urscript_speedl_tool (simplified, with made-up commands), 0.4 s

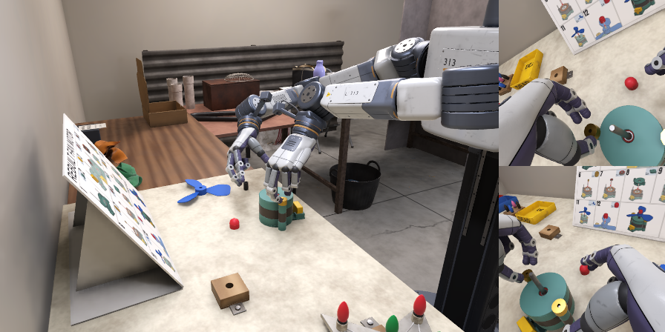R 13 365 836, 45 69 -57, -78 -1 -63, 96, tips 15 -10 124, 23 104 125, 7 105 126, -10 40 66, -21 38 59. L 68 367 723, 0 100 0, 70 0 71, 24, tips 15 -28 124, 23 -68 125, 6 -68 125, -10 -40 65, -21 -40 59. Base. Camera 462, -1 38 92, 100 2 0

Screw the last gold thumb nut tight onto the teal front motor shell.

right: speedl(in_tool([0.031, 0.011, 0.090, 0.01, 0.24, 0.01]), a=5)
right: rq_move(0)
right: set_thumb([0.000, 0.000, 0.000])
right: set_index([0.000, 0.000, 0.000])
right: set_middle([0.000, 0.000, 0.000])
right: set_ring([0.000, 0.000, 0.000])
right: set_little([0.000, 0.000, 0.000])
left: speedl(in_tool([0.000, 0.000, 0.000, 0.00, 0.00, 0.00]), a=5)
left: rq_move(181)
left: set_thumb([-0.001, 0.009, 0.003])
left: set_index([0.000, -0.004, 0.003])
left: set_middle([0.000, -0.002, 0.003])
left: set_ring([0.000, 0.000, 0.000])
left: set_little([0.000, 0.000, 0.000])
set_base([0.000, 0.000, 0.000])
